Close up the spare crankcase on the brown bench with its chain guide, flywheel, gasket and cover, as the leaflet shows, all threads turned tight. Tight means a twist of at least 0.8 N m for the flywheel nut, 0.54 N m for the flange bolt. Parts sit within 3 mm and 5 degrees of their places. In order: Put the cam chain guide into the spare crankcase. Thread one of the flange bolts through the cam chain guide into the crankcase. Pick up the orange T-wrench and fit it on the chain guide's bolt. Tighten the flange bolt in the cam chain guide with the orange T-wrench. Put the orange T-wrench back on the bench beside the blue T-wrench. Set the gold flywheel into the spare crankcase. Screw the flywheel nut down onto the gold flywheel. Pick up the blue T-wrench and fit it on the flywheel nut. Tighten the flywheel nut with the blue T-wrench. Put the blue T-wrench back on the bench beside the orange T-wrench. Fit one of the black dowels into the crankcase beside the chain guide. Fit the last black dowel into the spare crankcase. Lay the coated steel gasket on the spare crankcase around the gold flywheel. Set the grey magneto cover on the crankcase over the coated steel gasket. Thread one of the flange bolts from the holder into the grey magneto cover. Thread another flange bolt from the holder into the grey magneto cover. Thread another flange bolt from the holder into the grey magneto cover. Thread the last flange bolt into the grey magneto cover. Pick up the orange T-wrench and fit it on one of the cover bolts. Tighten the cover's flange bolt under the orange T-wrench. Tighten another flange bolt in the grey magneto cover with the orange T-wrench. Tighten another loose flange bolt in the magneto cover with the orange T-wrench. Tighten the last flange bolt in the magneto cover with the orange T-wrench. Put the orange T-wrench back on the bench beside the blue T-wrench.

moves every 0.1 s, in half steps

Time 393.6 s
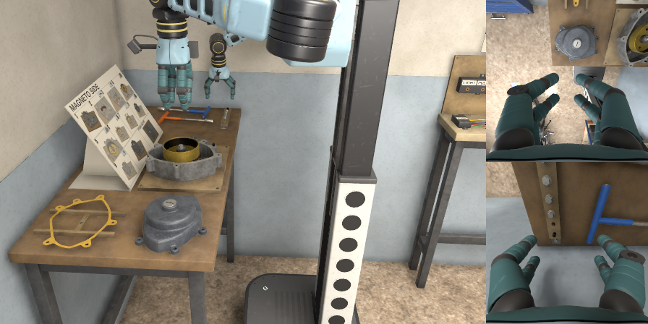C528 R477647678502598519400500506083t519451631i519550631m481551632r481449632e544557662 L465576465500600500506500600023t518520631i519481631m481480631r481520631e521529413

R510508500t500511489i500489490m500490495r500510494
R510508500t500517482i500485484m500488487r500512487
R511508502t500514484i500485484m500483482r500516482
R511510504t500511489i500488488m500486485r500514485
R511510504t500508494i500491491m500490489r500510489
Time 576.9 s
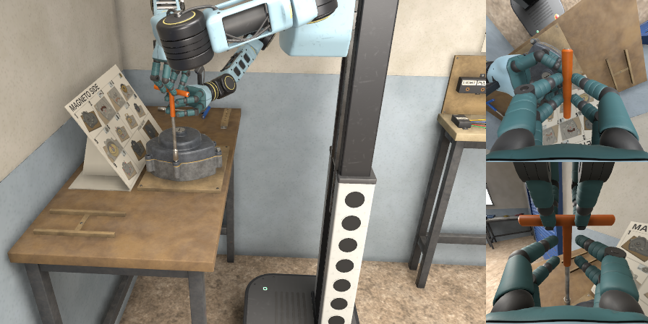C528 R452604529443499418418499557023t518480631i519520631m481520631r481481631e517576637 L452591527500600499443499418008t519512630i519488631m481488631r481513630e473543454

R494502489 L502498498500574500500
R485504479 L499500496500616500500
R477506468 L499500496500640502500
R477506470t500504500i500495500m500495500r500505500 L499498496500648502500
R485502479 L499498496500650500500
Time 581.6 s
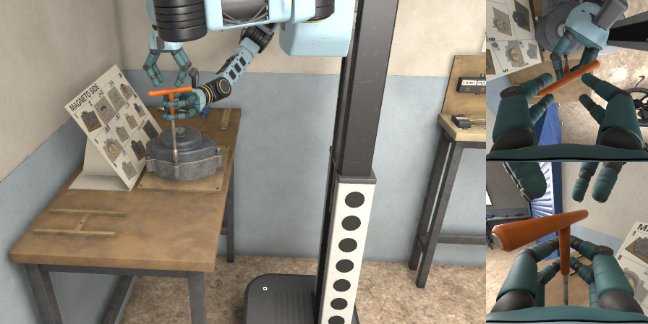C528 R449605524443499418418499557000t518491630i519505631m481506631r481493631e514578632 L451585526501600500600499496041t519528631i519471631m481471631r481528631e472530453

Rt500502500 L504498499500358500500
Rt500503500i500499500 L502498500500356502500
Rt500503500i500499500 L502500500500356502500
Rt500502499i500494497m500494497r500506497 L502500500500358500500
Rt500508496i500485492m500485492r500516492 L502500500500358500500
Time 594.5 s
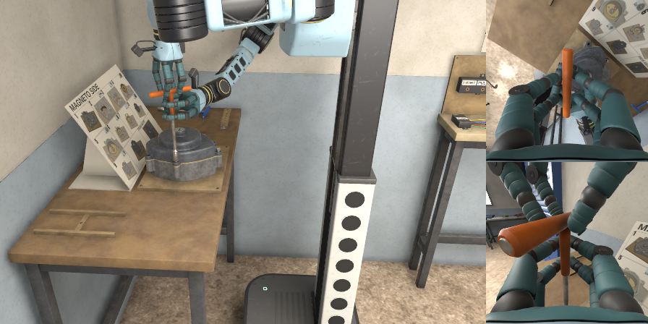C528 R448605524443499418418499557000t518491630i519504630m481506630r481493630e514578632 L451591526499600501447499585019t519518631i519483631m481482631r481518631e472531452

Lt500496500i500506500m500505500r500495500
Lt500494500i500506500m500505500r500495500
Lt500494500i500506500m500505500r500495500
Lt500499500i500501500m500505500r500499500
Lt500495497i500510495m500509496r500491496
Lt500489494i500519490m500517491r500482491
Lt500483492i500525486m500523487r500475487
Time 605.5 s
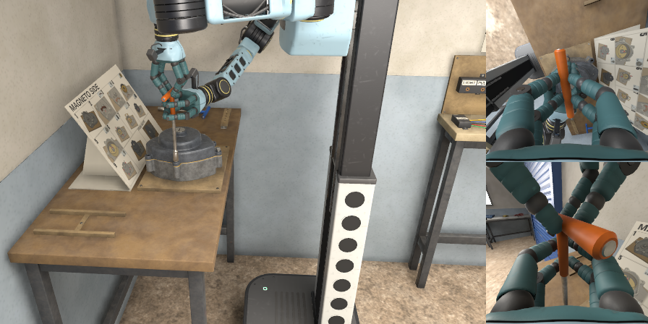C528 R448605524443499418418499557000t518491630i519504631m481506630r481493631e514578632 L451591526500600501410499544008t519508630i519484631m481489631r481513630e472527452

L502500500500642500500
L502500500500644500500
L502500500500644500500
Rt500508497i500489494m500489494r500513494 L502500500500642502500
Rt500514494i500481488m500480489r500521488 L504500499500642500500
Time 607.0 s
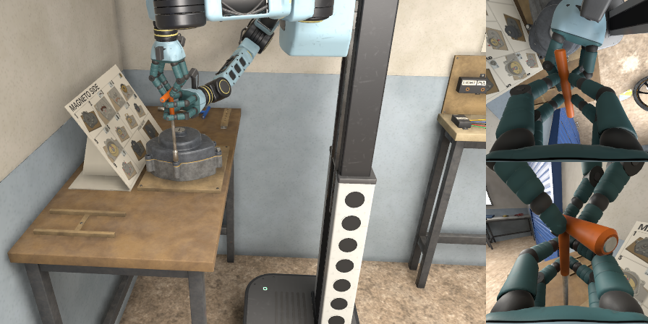C528 R448605524443499418418499557000t518493630i519503630m481504630r481494631e514578632 L451591526501600500594500465008t519508630i519484631m481489631r481513630e471526453

L504500499498642500500e500492502
L502500500498636500500
L502500500500596500500
Ri500478487 L502500500500552498500t500490495i500517493m500518491r500483492
Lt500497499i500506498m500506498r500494498
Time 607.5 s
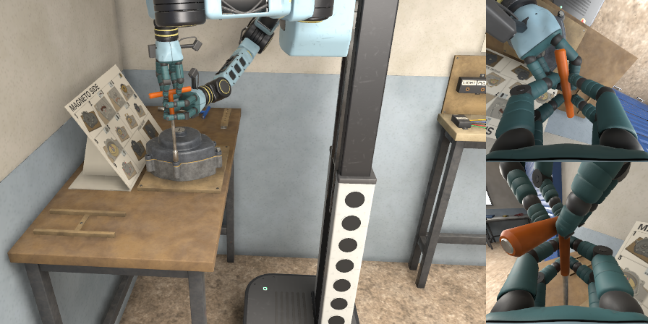C528 R448605524443499418418499557000t518493630i519503630m481504630r481494631e514578632 L451591526500600500538500408008t519508630i519484631m481489631r481513630e471525453

L502498500t500501500i500499500m500499500r500501500
Lt500503500i500497500m500497500r500503500
Lt500505500i500495500m500495500r500505500
Lt500510500i500493500m500493500r500508500
Lt500508500r500505500
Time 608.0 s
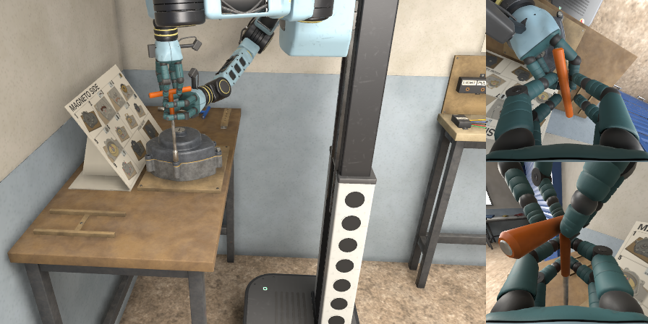C528 R448605524443499418418499557000t518493630i519503630m481504630r481494631e514578632 L451591526501600499536499407023t519516631i519477631m481483631r481520630e471525454

Rm500477487 Li500499500r500501500
Li500504500
L502498500
L502492500r500499501
L502474500
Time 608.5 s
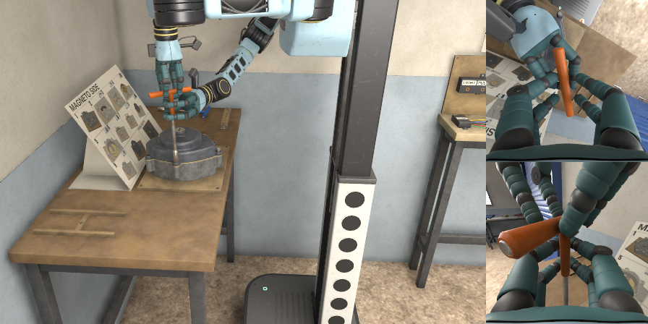C528 R448605524443499418418499557000t518493630i519503630m481504630r481494631e514578632 L451591526501600499536499407024t519519631i519480631m481480631r481520631e471524454

L504460499500492502500
Rt500509497i500486493m500486493r500517492 L504462499500456502500
Rt500502499i500497498m500496498r500506497 L504476499500414500500
Rt500501500i500498499m500497499r500505498 L502490500500384500500
Rt500501499m500497498 L502496500500372500500
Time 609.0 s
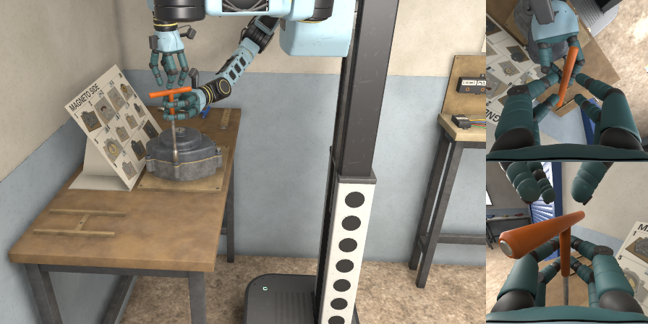C528 R449605524443499418418499557000t518492631i519505631m481505631r481493632e514578632 L452585526501600499576499435023t519519631i519480631m481480631r481520631e472522453

Rr500505497 L502498500500368500500e499494504
L502498500500366500500
L502500500500366500500
Rm500497498 L504500499500366500500
L502500500500366500500
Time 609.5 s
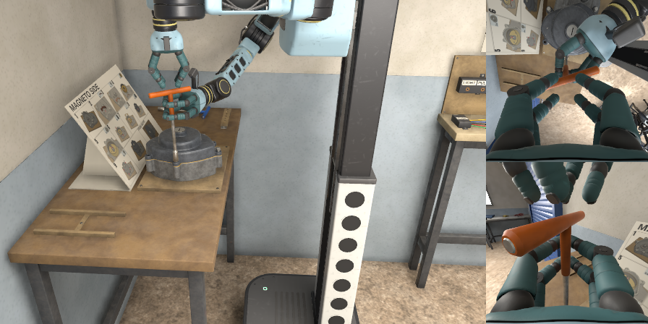C528 R449605524443499418418499557000t518492630i519505631m481506630r481493631e514578632 L451585526501600500596499526023t519519631i519480631m481480631r481519631e472522453

L502500500500366500500
Rr500504498 L502500500500366500500e500494500
L504498499500366500500
L504498499500366500500
L504498501500368500500
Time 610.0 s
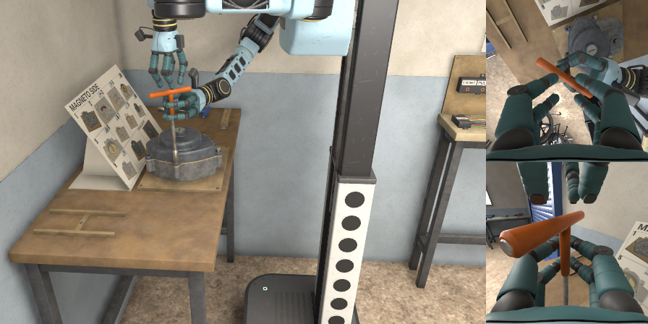C528 R448605524443499418418499557000t518492630i519505631m481506630r481493631e514577632 L451585526501600501531499595023t519519631i519480631m481480631r481519631e472521452

L502500502500368500500
L502500500500374500500
L502500500500410500500
L502498500498452500500
hold
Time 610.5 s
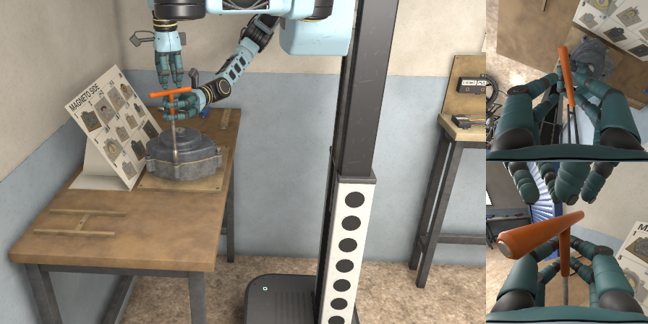C528 R448605524443499418418499557000t518492630i519505631m481506630r481493631e514577632 L451585526500600501464499593023t519519631i519480631m481480631r481519631e472521452

hold
hold
L502500500500500502500
hold
hold
hold
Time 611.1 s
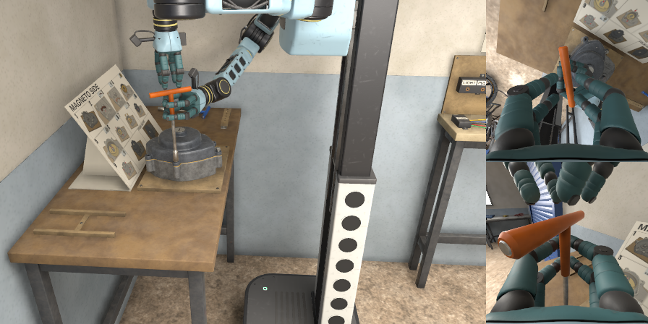C528 R448605524443499418418499557000t518492630i519505631m481506630r481493631e514577632 L451585526500600501464499593023t519519631i519480631m481480631r481519631e472521452

L500508502500482500500
L498518502500468500500e497502507
L498526502500468500500
L500528502
Rm500497498 L502524502
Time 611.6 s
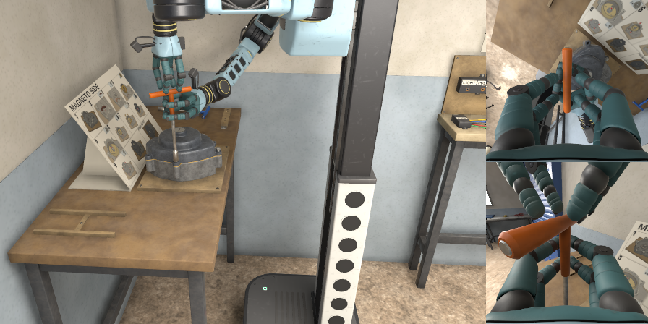C528 R449605524443499418418499557000t518492630i519505631m481506630r481493631e514578632 L451588526500600501451499587023t519519631i519480631m481480631r481519631e471522453

Rr500503498 L502518500t500496501i500505500m500506500r500494500
Rm500498499 L502510500
Lt500496500i500505500r500494500
Lt500494500i500505500m500506500r500494500
Lt500494500i500505500m500506500r500494500
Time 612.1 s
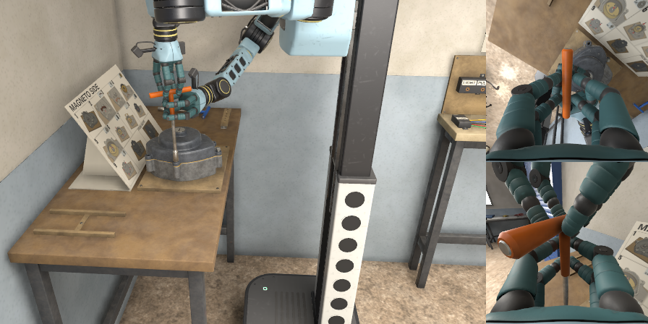C528 R449605524443499418418499557000t518492630i519505631m481506630r481493630e514578632 L451591526500600501449499586013t519514631i519485631m481485632r481514632e471523454

Rm500497499 Lt500497500i500502500m500501500r500499500
Lt500495497i500509496m500510495r500490495
Lt500489494i500518491m500520490r500481490
Rr500504499 L502500500500508500500t500485492i500524487m500526486r500475486
L504498499500546500500i500523488
L504498499500590500500
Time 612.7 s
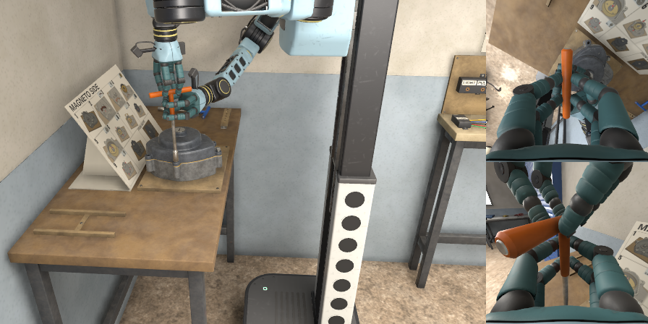C528 R448605524443499418418499557000t518492630i519505631m481506630r481493630e514578632 L451591526500600501456499590008t519512630i519487630m481487631r481512631e471523454

L504498499500622500500
L504498499500636500500
L503498497500638500500
Rt500505498i500493496m500493497r500508496 L503498497500640500500
Rt500511495i500484491m500484492r500517491 L503498497500640500500e499496504
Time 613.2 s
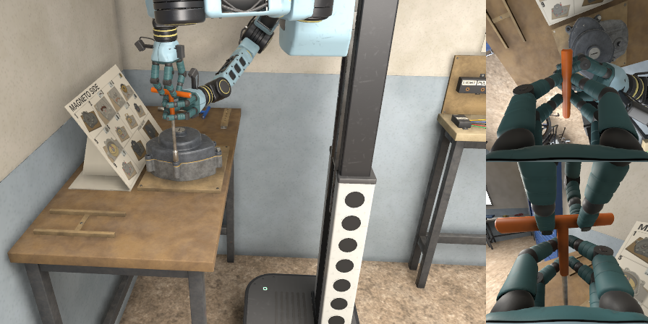C528 R448605524443499418418499557000t518492630i519504630m481506630r481493631e514578632 L451591526500600500547499588008t519512630i519487630m481487631r481512631e471524453

Rt500515492i500478486m500477487r500524486 L504498499500640500500
L504498499500640500500
Ri500479488 L504498499500640500500
Rr500524487 L502498498500640500500
Rt501515493 L502498498500640500500
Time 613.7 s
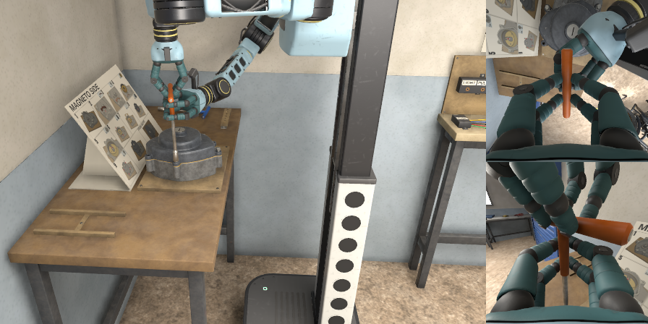C528 R448605524443499418418499557000t518493630i519503630m481504629r481494630e514578632 L451592526501600500600499505008t519512630i519487630m481487631r481512631e471524453

Rm500478488 L502500498498640500500e497496507
Ri500478487r500525486 L504500499498642500500
Rt500515493 L504498499498642500500
Ri500479487 L502498500500634500500
Rm500477487 L502498498500594500500
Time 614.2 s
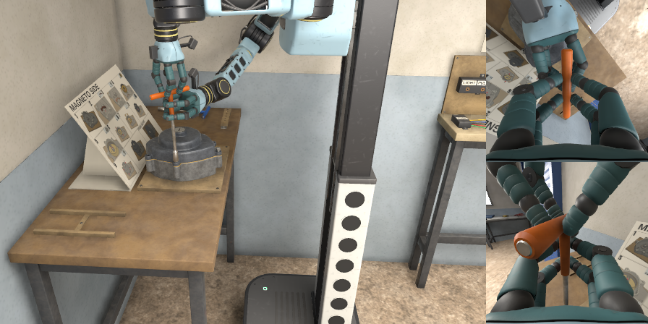C528 R448605524443499418418499557000t519493630i519503630m481504630r481494631e514578632 L451592526500600500564500423008t519512630i519487630m481487631r481512631e471523454

L502498498500550500500t500490496i500517492m500519491r500482491
Lt500497499i500506498m500507498r500494498
L502498500498504500500t500501500i500499500m500499500r500501500
Lt500503500i500497500m500497500r500503500
Lt500505500i500495500m500495500r500505500
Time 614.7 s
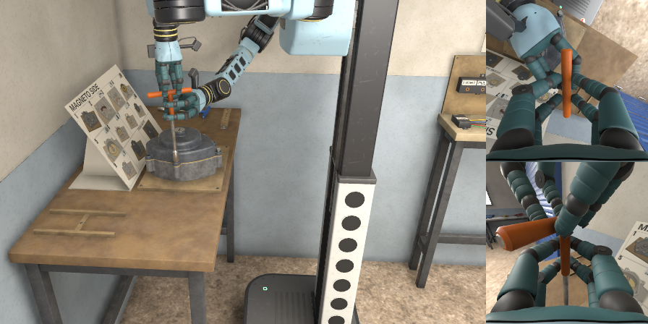C528 R448605524443499418418499557000t519493630i519503630m481504631r481494631e514578632 L451591526500600499537499407012t519513630i519485631m481485632r481514631e471523454

Lt500516500i500485500m500485499r500517499
Lt500513501i500485500r500514500
Li500491500m500490500
Lt500503500m500496500
Lm500499500r500501500
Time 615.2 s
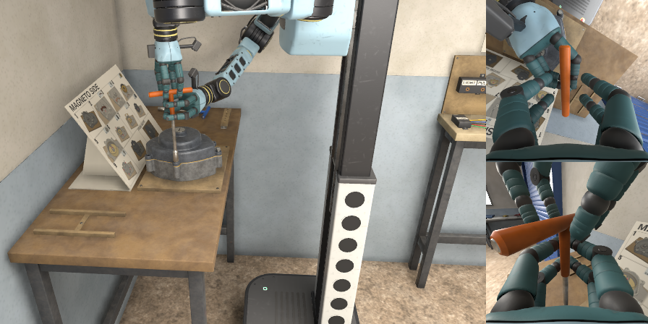C528 R448605524443499418418499557000t519493630i519503630m481504631r481494631e514577632 L451591526500600499537499407041t519528631i519471631m481471631r481528631e471523454

hold
L504496499
L504492499
Rt500512494i500482490m500481489r500521488 L504474499
Rt500505497i500492495m500491495r500511494 L502460502500492500500
Rt500501499i500498498m500497498r500505497 L502462502500454500500
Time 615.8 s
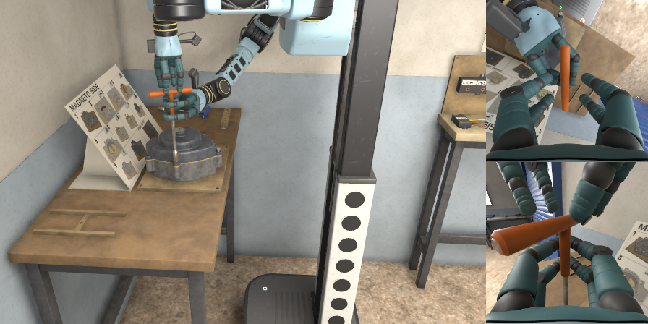C528 R448605524443499418418499557000t519492630i519504630m481505631r481493631e514577632 L451587526500600499540499408041t519528631i519471631m481471631r481528631e471522453

Rt500500499i500498498m500498498 L502476502500410500500e500486502
Ri500498499r500505498 L502490500500376500500e500490502
Rr500505498 L502496500500362500500e502492498
L502498500500358500500
L502498500500358500500
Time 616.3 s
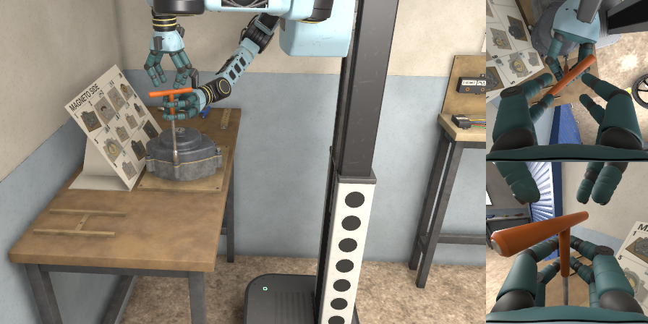C528 R449605524443499418418499557000t519491630i519505630m481506630r481493631e514578632 L451585526501600499593499464041t519528631i519471631m481471631r481528631e472520453

L502498500500358500500
Rt500502500r500504498 L502500500500358500500
L502500500500358500500e502492498
L504500499500358500500
L504498499500356502500
